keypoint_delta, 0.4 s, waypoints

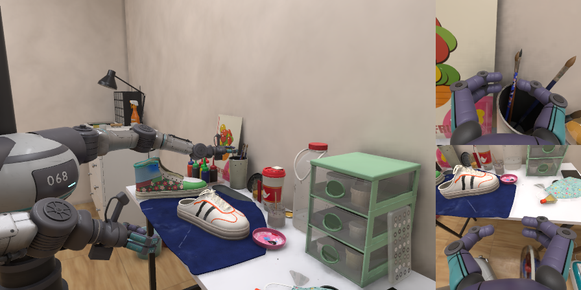R -120 258 464, 69 42 59, 65 0 -76, 30, tips 0 -21 84, 8 20 85, -8 20 85. L 78 234 1138, 90 4 43, 43 -5 -90, 16, tips 0 15 85, 8 -12 85, -8 -12 85. Camera 388, 0 18 98, 100 0 0

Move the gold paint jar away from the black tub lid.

R500500501500499499500500499t500500500i500500500m500500500 L500500500514499469485501531t500518503i500481503m500481503
